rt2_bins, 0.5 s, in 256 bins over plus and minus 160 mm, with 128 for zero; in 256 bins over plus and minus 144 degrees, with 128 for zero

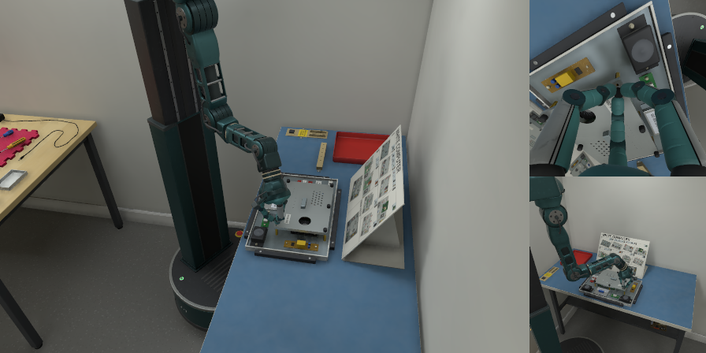R 447 -78 90, 0 0 -100, -90 43 0, 8, tips 0 -11 153, 11 7 152, -11 6 152. Base. Camera 1135 -799 1043, -56 55 -62, 73 68 -5

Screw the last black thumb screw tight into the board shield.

0 129 129 119 128 128 128 255 128 128 128 128 128 128 128 128 128 128 128 128
